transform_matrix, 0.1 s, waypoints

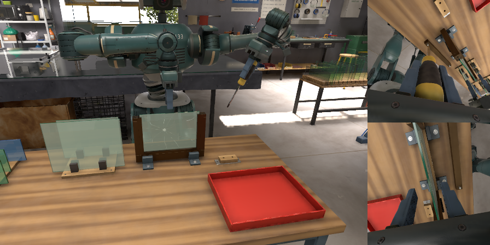R 392 -19 998, 0 0 -100, -100 0 0, 40. L 362 275 1083, -9 -39 -91, 62 -74 25, 29. Base. Camera 1179 -109 1279, -90 16 -41, 18 98 1
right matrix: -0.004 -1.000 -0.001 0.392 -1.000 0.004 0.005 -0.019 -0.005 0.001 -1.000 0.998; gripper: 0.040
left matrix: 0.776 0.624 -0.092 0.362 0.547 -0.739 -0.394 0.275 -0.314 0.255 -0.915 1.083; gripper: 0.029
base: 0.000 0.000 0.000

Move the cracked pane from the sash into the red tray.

right matrix: -0.003 -1.000 -0.002 0.392 -1.000 0.003 0.004 -0.019 -0.004 0.002 -1.000 0.978
left matrix: 0.776 0.624 -0.092 0.362 0.547 -0.738 -0.394 0.275 -0.314 0.255 -0.914 1.083; gripper: 0.001
